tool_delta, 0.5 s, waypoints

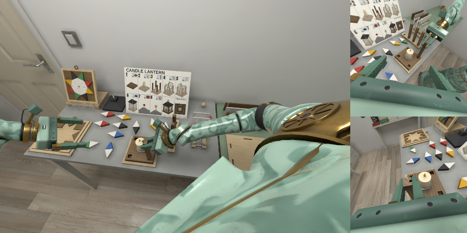R -138 572 331, -84 54 11, 13 0 99, 18. L -363 459 316, 72 58 39, 47 1 -88, 110. Base. Head -38 49. Camera 1544, 0 76 66, 100 0 0

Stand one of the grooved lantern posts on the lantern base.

R495499506500500499482 L500500500 B500500500 E501500
